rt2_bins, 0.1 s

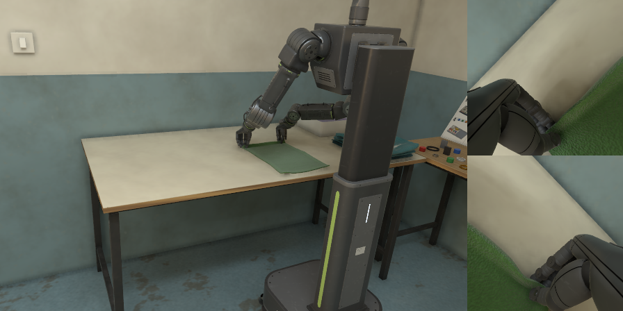R 547 -62 13, -3 0 -100, 100 0 -3, 1, tips 13 26 105, 21 39 105, 3 41 106, -11 39 103, -23 40 92. L 539 151 13, -4 0 -100, -100 0 4, 1, tips 13 -25 104, 17 -39 104, 4 -39 105, -11 -39 102, -23 -40 92. Base. Camera -1074 1058 658, 83 -43 -36, -44 -89 6

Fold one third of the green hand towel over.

0 128 128 129 128 128 128 255 128 128 128 128 128 128 128 128 128 128 128 128 128 128 128 128 128 129 128 128 128 255 128 128 128 127 130 127 128 128 128 128 128 128 128 128 128 128 128 128
